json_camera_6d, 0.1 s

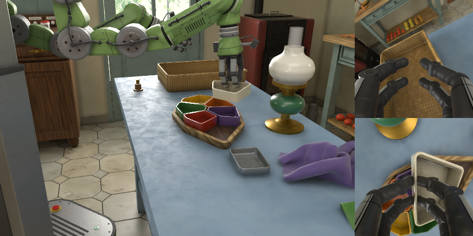R 179 -113 1070, 12 94 32, -43 34 -84, 0, tips 19 -5 145, 18 9 145, -18 8 146, -18 -6 145. L 37 -323 1429, 82 39 41, 0 73 -68, 17, tips 18 17 147, 18 -16 146, -18 -17 147, -18 17 147. Base. Camera 444, -1 -93 -38
{"right": {"position": [0.179, -0.113, 1.070], "rotation": [0.894, 0.034, -0.447, -0.431, 0.338, -0.837], "gripper": 0.000, "thumb": [0.019, -0.005, 0.145], "index": [0.018, 0.009, 0.145], "middle": [-0.018, 0.008, 0.146], "ring": [-0.018, -0.006, 0.145]}, "left": {"position": [0.037, -0.323, 1.429], "rotation": [0.566, -0.559, -0.606, -0.003, 0.733, -0.680], "gripper": 0.017, "thumb": [0.018, 0.017, 0.147], "index": [0.018, -0.016, 0.146], "middle": [-0.018, -0.017, 0.147], "ring": [-0.018, 0.017, 0.147]}, "base": [0.000, 0.000, 0.000]}

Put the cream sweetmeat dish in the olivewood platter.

{"right": {"position": [0.176, -0.106, 1.052], "rotation": [0.761, 0.124, -0.637, -0.645, 0.261, -0.719], "gripper": 0.000, "thumb": [0.019, 0.019, 0.129], "index": [0.018, -0.030, 0.117], "middle": [-0.018, -0.031, 0.118], "ring": [-0.018, 0.031, 0.119]}, "left": {"position": [0.037, -0.323, 1.430], "rotation": [0.566, -0.560, -0.605, -0.003, 0.733, -0.680], "gripper": 0.017, "thumb": [0.018, 0.017, 0.146], "index": [0.018, -0.016, 0.146], "middle": [-0.018, -0.017, 0.147], "ring": [-0.018, 0.016, 0.147]}, "base": [0.000, 0.000, 0.000]}
